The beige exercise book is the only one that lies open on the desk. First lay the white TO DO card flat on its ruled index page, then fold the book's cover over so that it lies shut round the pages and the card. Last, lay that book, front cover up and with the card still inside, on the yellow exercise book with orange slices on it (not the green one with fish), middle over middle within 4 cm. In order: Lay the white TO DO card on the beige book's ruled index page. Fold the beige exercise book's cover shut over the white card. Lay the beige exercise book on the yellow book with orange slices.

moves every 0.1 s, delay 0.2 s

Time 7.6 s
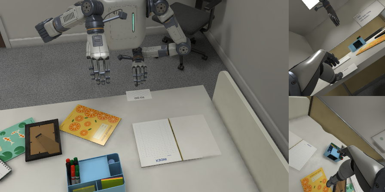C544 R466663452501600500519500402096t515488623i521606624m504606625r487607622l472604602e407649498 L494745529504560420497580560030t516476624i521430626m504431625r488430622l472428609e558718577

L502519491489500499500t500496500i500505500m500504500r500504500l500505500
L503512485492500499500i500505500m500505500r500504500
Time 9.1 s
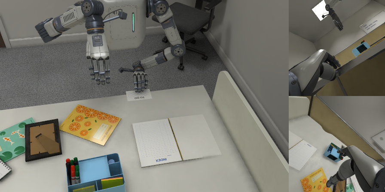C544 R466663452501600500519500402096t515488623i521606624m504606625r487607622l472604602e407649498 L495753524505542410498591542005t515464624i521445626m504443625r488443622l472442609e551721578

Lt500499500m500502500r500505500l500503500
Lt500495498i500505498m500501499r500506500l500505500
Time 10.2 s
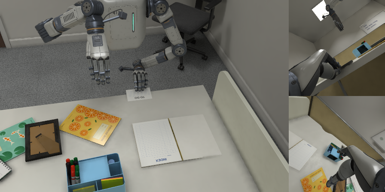C544 R466663452501600500519500402096t515488623i521606624m504606625r487607622l472604602e407649498 L495750523505542410498591542000t515461624i521449626m504448624r488451622l473451609e553720578

L510478460508500501500e517487481
L511481455508500501500e515486478
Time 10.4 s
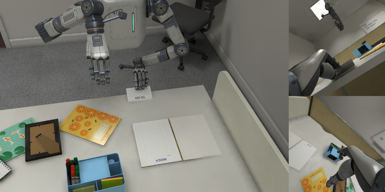C544 R466663452501600500519500402096t515488623i521606624m504606625r487607622l472604602e407649498 L496745519505545411498589545000t515460624i521449626m504449624r488451622l473451609e556718576

L512487452507500500500e512487478
L512491450507500500500e509489478
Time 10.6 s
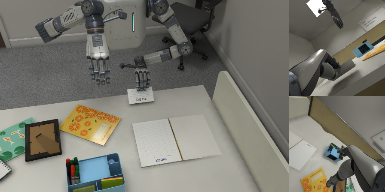C544 R466663452501600500519500402096t515488623i521606624m504606625r487607622l472604602e407649498 L498740511505551414497586551000t515460624i521449626m504449624r488451622l473451609e560716572

L512493449507500500500e507489477
L512494449507500500500e505488476
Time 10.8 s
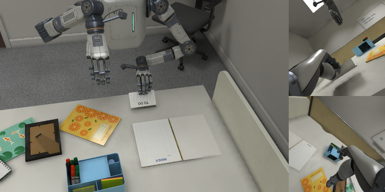C544 R466663452501600500519500402096t515488623i521606624m504606625r487607622l472604602e407649498 L501737501505555417497583555000t515460624i521449626m504449624r488451622l473451609e562713568

L513495449507500500500e503488476
L513496449507500500500e501488475
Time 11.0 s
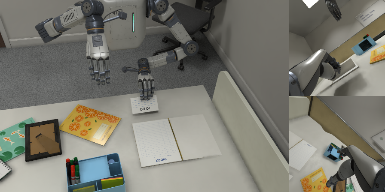C544 R466663452501600500519500402096t515488623i521606624m504606625r487607622l472604602e407649498 L503736490505560420497580560000t515460624i521449626m504449624r488451622l473451609e564711563

L513496448507499499500e498488475
L512496449507499499500e496488474
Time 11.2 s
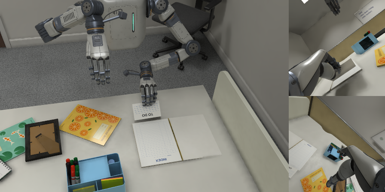C544 R466663452501600500519500402096t515488623i521606624m504606625r487607622l472604602e407649498 L506735479505564423497577564000t515460624i521449626m504449624r488451622l473451609e565708557

L511497451506500500500e494488475
L511499453505500500500e493489477
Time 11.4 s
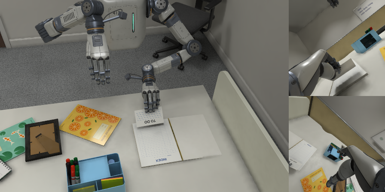C544 R466663452501600500519500402096t515488623i521606624m504606625r487607622l472604602e407649498 L509734468505568427497574568000t515460624i521449626m504449624r488451622l473451609e564705552

L511500456505500500500e491490478
L510502463504500500500e490492481
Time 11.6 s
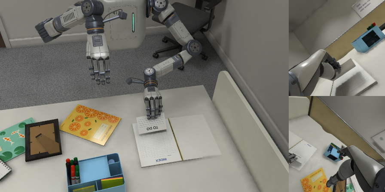C544 R466663452501600500519500402096t515488623i521606624m504606625r487607622l472604602e407649498 L511734457505571430497570571000t515460624i521449626m504449624r488451622l473451609e563703546

L508502472i499509496m501500500e491494485
L505502481502499500500e493497490
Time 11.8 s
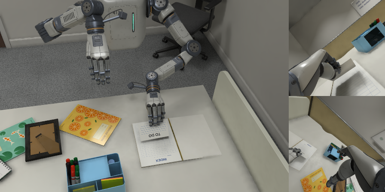C544 R466663452501600500519500402096t515488623i521606624m504606625r487607622l472604602e407649498 L513733448505574433497568574000t515460624i521449626m504449624r488451622l473451609e561700542

L502502491e496499495
L501500497500500500500
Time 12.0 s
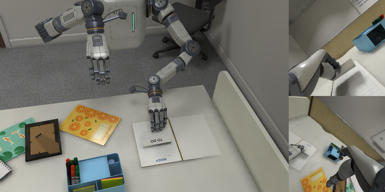C544 R466663452501600500519500402096t515488623i521606624m504606625r487607622l472604602e407649498 L515734441505575434497566575000t515460624i521449626m504449624r488451622l473451609e559699538

hold
hold
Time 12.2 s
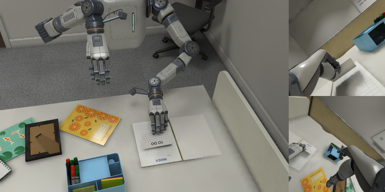C544 R466663452501600500519500402096t515488623i521606624m504606625r487607622l472604602e407649498 L515734439505576435497565576000t516459623i521449626m505449624r488451622l473451609e558698537

hold
hold
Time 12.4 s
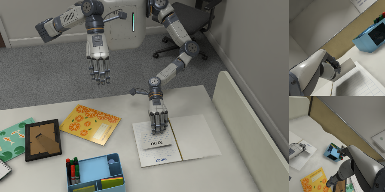C544 R466663452501600500519500402096t515488623i521606624m504606625r487607622l472604602e407649498 L515734439505575435497566575000t516459623i521448626m505449624r488451622l473451609e558698537

L500504501
L500508501
L499512503r500503498
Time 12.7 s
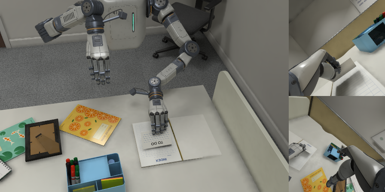C544 R466663452501600500519500402096t515488623i521606624m504606625r487607622l472604602e407649498 L516734439505575434497566575000t516459623i521448626m505449624r488451622l473451609e558698537

L498515505
L498517508501499501500
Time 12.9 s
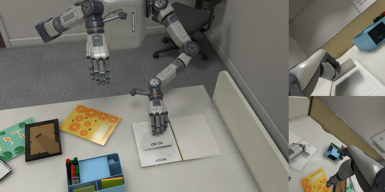C544 R466663452501600500519500402096t515488623i521606624m504606625r487607622l472604602e407649498 L516736439505575435497566575000t516459623i521448626m505449624r488451622l473451609e558699537

L498516509t501492497i500508497m500501499
L499515509503499501500t500497499i500503499m500501500r500501500
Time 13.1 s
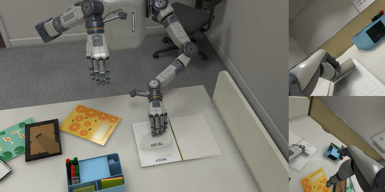C544 R466663452501600500519500402096t515488623i521606624m504606625r487607622l472604602e407649498 L515739440505575435497566575000t516459623i521448626m505449624r487452621l473451609e557701538

L499512508505499501500t500501500i500499500m500499500r500498500l500499500
L499508505507499501500t500502500i500496500m500496500r500496500l500496500
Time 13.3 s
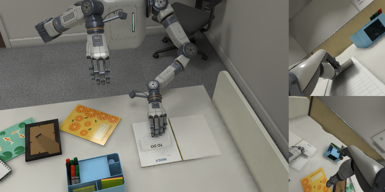C544 R466663452501600500519500402096t515488623i521606624m504606625r487607622l472604602e407649498 L515742442505576435496565576000t516460624i521448626m505449624r487452621l473451609e557703540

L499504503508500501500t500498499i499500500m500499500r500499500l500499500
L499501502510500501500t500500499i499499500m500498500r500498500l500498500
